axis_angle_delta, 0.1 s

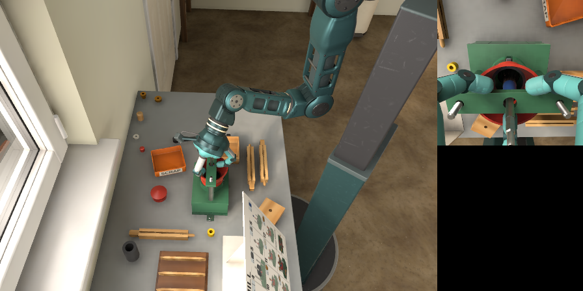R 229 256 164, 9 4 -100, 10 -99 -3, 44, tips 0 -30 137, 25 14 136, -29 16 137. Base. Camera -158 759 1042, 36 -52 -78, -80 -60 3

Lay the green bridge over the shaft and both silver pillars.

position: 0.0 0.1 0.4; gripper: 4.9; thumb: 0.0 -0.3 0.0; index: 0.3 0.2 0.0; middle: 0.1 -0.1 0.0
base: 0.0 0.0 0.0
